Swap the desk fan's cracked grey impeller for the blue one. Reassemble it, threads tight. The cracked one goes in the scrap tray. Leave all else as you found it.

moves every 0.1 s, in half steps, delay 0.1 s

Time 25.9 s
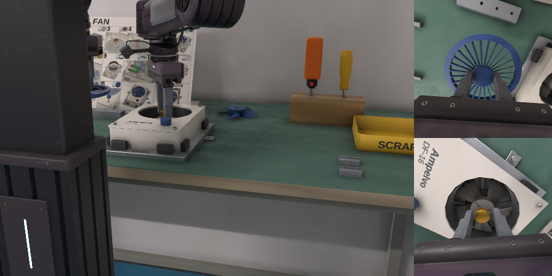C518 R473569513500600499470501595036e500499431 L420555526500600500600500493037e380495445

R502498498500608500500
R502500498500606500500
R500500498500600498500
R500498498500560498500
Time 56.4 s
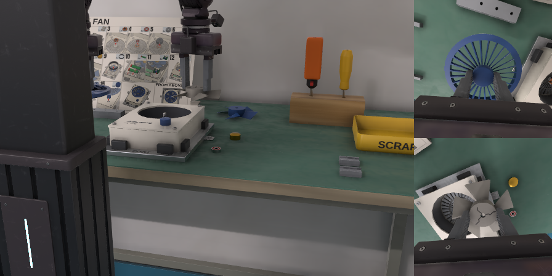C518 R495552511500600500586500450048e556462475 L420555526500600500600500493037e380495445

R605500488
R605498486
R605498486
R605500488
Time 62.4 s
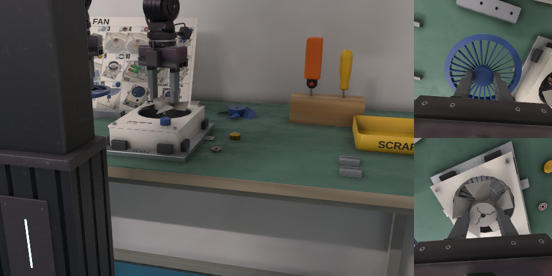C518 R473560513500600500586500450048e539469488 L420555526500600500600500493037e380495445

R504508498
R502518496
R500526498
R500526498
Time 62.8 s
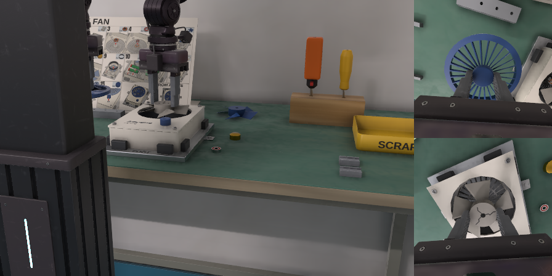C518 R473563513500600499586500450048e538469488 L420555526500600500600500493037e380495445

R500520498
R500514498
R500510498
R500510498
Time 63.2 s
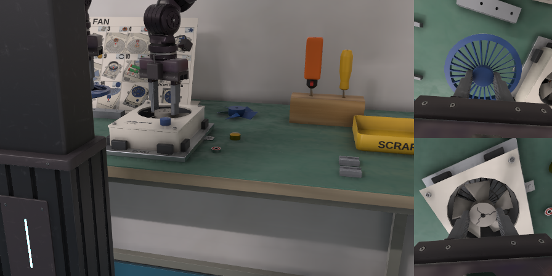C518 R473568513500600499586500450048e537471487 L420556526500600500600500493037e380495445

R500508498
hold
R500500498
hold
hold
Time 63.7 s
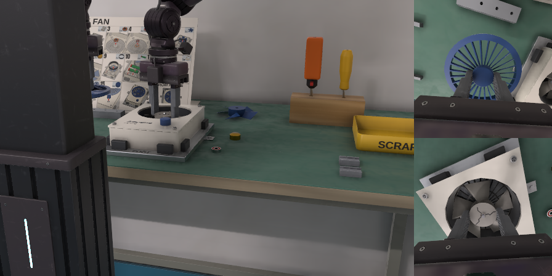C518 R473569513500600500586500450048e537471487 L420556526500600500600500493037e380495445

hold
hold
hold
R502498496
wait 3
R500506498
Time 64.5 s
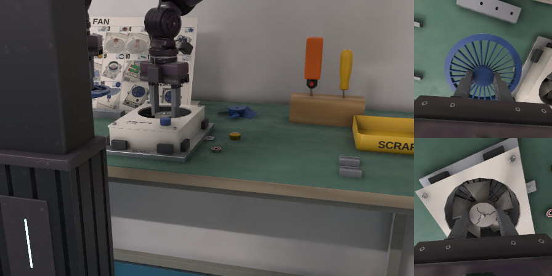C518 R473569513500600500586500450048e537471487 L420556526500600500600500493037e380495445

R500512498
R500516498
R500520498500500500514
R500522498
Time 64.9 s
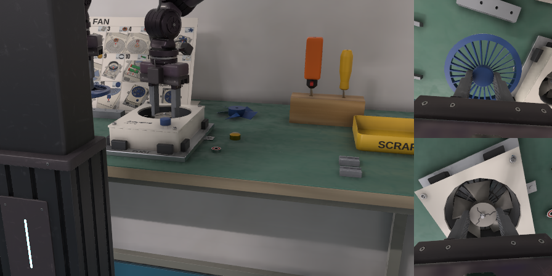C518 R473570513500600500586500450048e537471487 L420555526500600500600500493037e380495445

hold
hold
R498512500
hold
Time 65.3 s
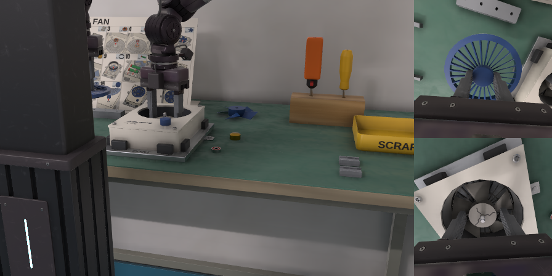C518 R473573513500600499586500450062e536473486 L420556527500600500600500493037e381495445

hold
hold
hold
hold
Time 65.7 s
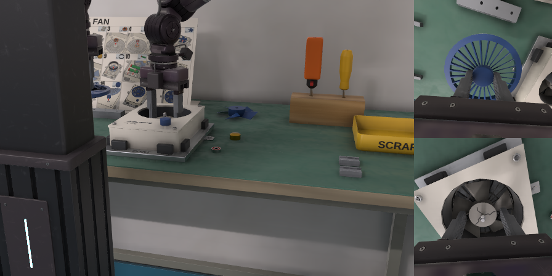C518 R473573513500600500586500450062e536472486 L420555526500600500600500493037e380495445

hold
hold
R498498498500502500460
R498496498500516500460
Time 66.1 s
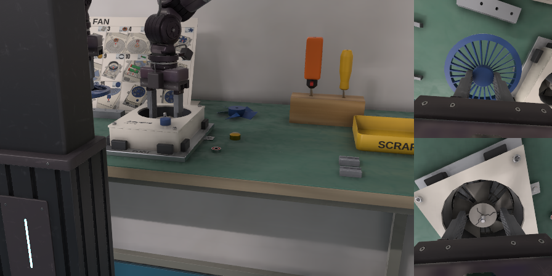C518 R473573513500600500586500450062e536472486 L420556527500600500600500493037e380495445

R500498498500534500460
R502500498500564500500
R500500498502590500460
R500500498500602500490
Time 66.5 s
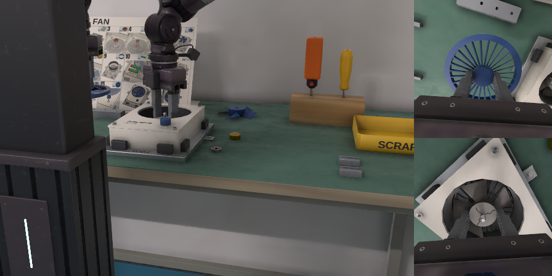C518 R473572513500600500562500422048e536475484 L420555526500600500600500493037e380495445

R500500498500598500490
R500500498500560498490
R500500498500520500500
hold
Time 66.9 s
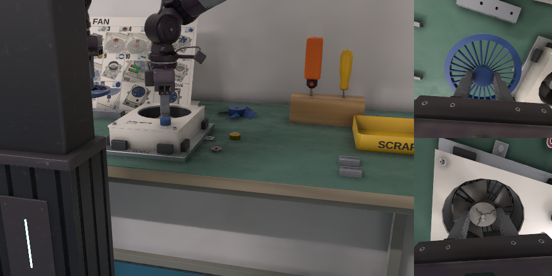C518 R473572513500600500511500401048e535480477 L420555526500600500600500493037e380495445

hold
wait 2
R500476500
R500454500
R500446498e507486515
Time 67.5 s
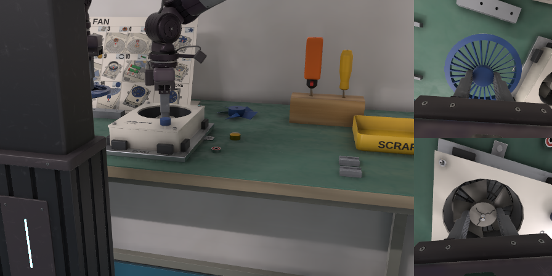C518 R473571513499600500510500401048e536480477 L420556526500600500600500493037e380495445

R500452498e508480521
R500470498e503486516
hold
hold
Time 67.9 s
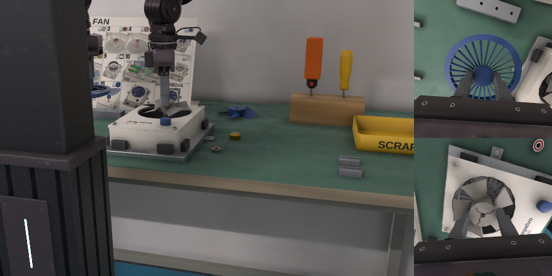C518 R473561513500600500510500401048e538477480 L420555526500600500600500493037e380495445

hold
R504476498e507484513
R514454497e522466520
R544458495e543446517
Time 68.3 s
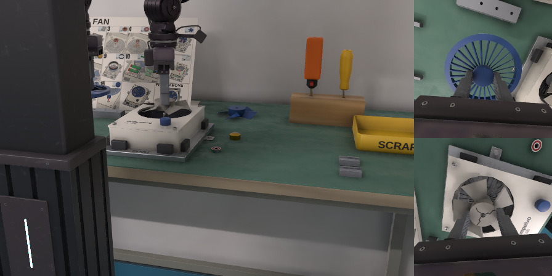C518 R473559513499600500510500401048e539475481 L420556526500600500600500493037e380495445

R573474490e565432505
R595486487e575428486
R605494484e573442460
R607498486500500500500e566456443
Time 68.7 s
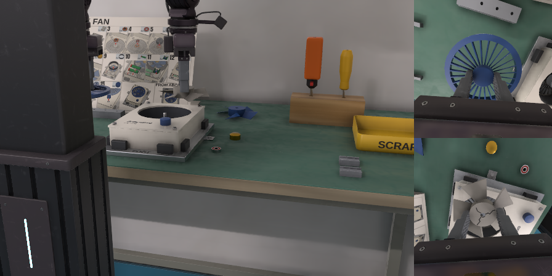C518 R488553512500600500510500401048e552462482 L420556527500600500600500493037e380495445

R607500486
R605500486
R607500488
R607500488
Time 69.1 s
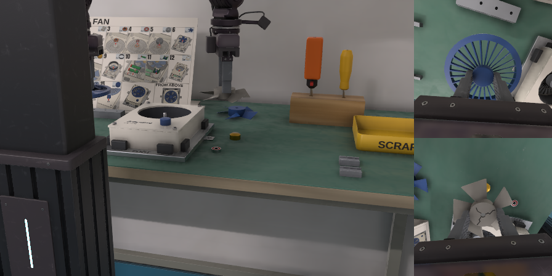C518 R512553509500600500510500401048e566453468 L420555526500600500600500493037e380495445

R607498486
R605498486
R605500488
R605500488
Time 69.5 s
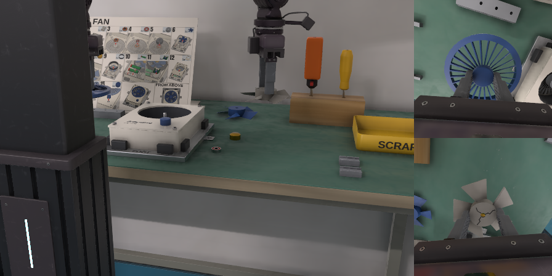C518 R536553507500600500510500401048e572445454 L420555526500600500600500493037e380495445

R605498486
R605498486
R603498488
R605498486
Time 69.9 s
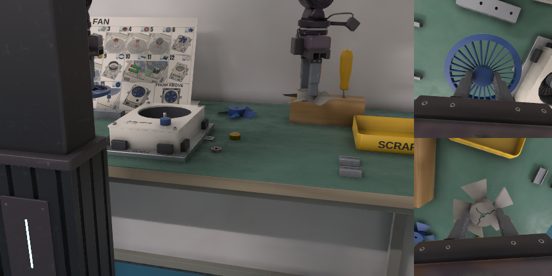C518 R560553505499600500510500401048e575440446 L420555526500600500600500493037e380495445

R605498486
R605498488
R603498488
R603502488
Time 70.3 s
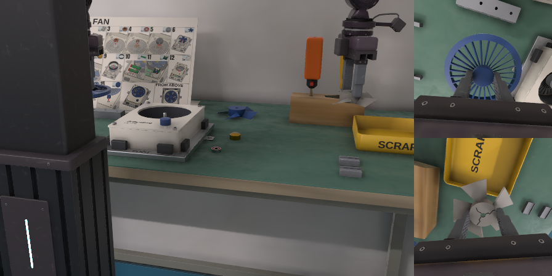C518 R584553502499600500510500401048e575439443 L420555526500600500600500493037e381495445

R597508489
R567528491
R536542493
R512530497
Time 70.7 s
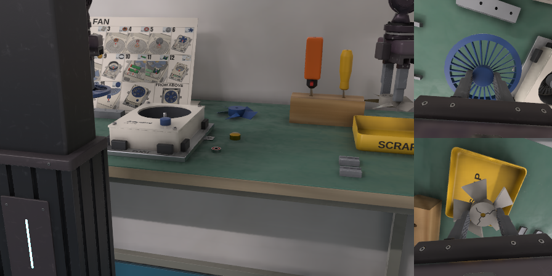C518 R605556500499600500510500401048e574442449 L420555526500600500600500493037e381495445

hold
hold
hold
R498498496
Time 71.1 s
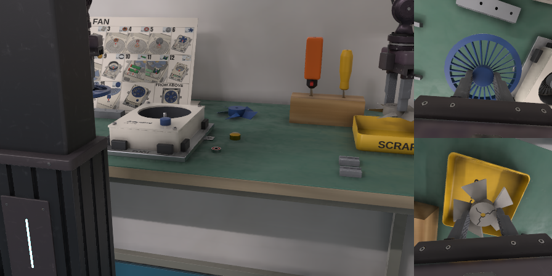C518 R607561500500600500510500401048e573445451 L420555526500600500600500493037e381495445

hold
hold
R496498498
hold
hold
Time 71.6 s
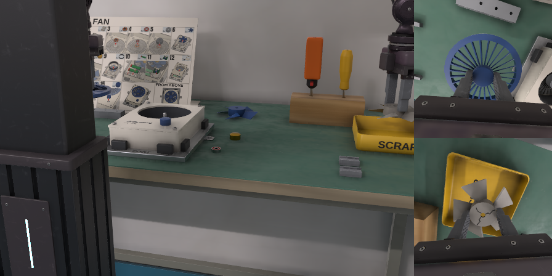C518 R607561500500600500510500401048e573445451 L420555526500600500600500493037e381495445

R500524504
R503550508
R502558506
R500554502
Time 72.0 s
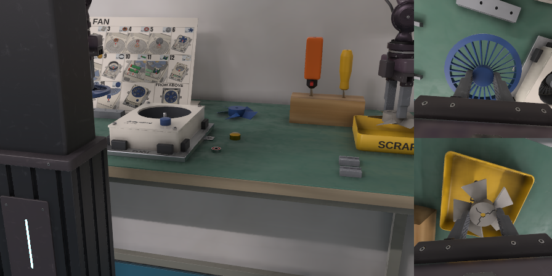C518 R607566501499600500510500401048e571449456 L420555526500600500600500493037e381495445

R498542500
R496526496500500498514
R498510496
R498502496
